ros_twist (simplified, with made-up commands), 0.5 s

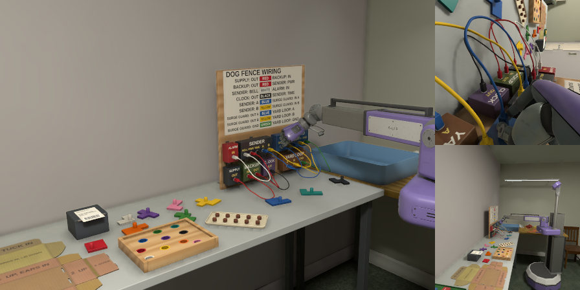R 828 -357 168, 69 -22 -69, 15 98 -16, 0, tips 18 43 120, 16 62 122, 7 32 70, -8 29 64, -17 31 57. Base. Camera -140 1327 626, 62 -75 -22, -77 -63 -3

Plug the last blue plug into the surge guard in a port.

twist: {linear: {x: 0.011, y: -0.003, z: 0.002}, angular: {x: 0.00, y: 0.00, z: 0.04}}
gripper: {position: 0.000}
thumb: {thumb_x: -0.002, thumb_y: -0.002, thumb_z: 0.002}
index: {index_x: 0.000, index_y: 0.000, index_z: 0.000}
middle: {middle_x: 0.000, middle_y: 0.000, middle_z: 0.000}
ring: {ring_x: 0.000, ring_y: 0.000, ring_z: 0.000}
little: {little_x: 0.000, little_y: 0.000, little_z: 0.000}
cmd_vel: {linear: {x: 0.000, y: 0.000}, angular: {z: 0.000}}
